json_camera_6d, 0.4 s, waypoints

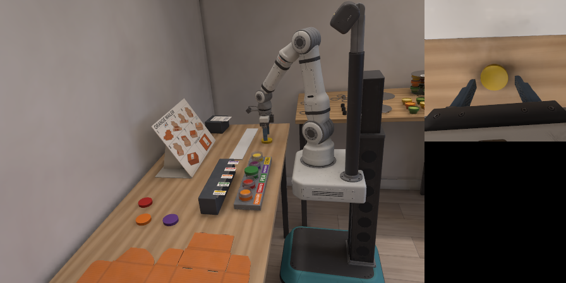R 294 -34 1735, 13 91 39, 27 -42 87, 75. Base. Camera 730, -13 -91 -39
{"arm": {"position": [0.294, -0.034, 1.735], "rotation": [-0.954, 0.011, 0.299, 0.268, -0.415, 0.869], "gripper": 0.075}, "base": [0.000, 0.000, 0.000]}

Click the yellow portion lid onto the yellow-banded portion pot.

{"arm": {"position": [0.297, -0.011, 1.743], "rotation": [-0.954, 0.009, 0.299, 0.269, -0.416, 0.869], "gripper": 0.075}, "base": [0.000, 0.000, 0.000]}
